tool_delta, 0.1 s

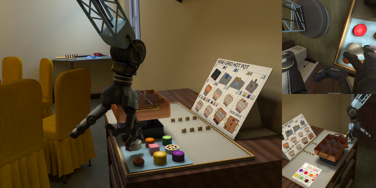R -106 330 818, -23 97 -8, 91 25 33, 151, tips 0 -117 161, 30 110 168, 0 57 179, -30 -25 119. Camera 424, -1 23 97, 100 4 0

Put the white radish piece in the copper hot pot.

R503491450500500499501t500500500i500491505m500513499r500500500
